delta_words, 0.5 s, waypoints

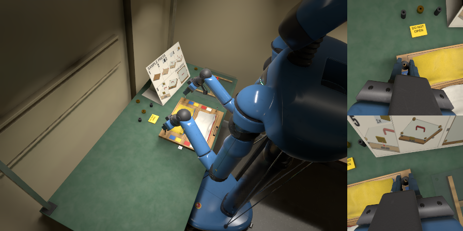R 179 983 1078, -41 88 22, 47 0 88, 20. L 44 984 760, -36 87 34, 69 0 72, 20. Base. Camera 1069, 7 75 65, 100 -9 0

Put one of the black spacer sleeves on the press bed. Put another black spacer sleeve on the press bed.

R right 1 down 11 near 1 close 20 L down 11 away 1 ccw 1 close 20 B500500500
